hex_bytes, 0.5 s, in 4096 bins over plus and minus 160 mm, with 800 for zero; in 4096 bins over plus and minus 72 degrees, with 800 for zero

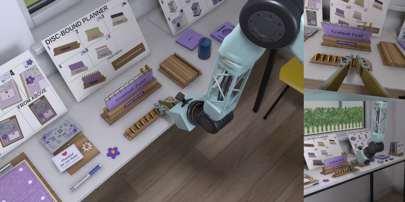R -34 1141 815, -54 60 59, 74 0 67, 13. Camera 1186, -5 80 59, 100 6 0

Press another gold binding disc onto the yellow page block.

80480580C801805802FF0
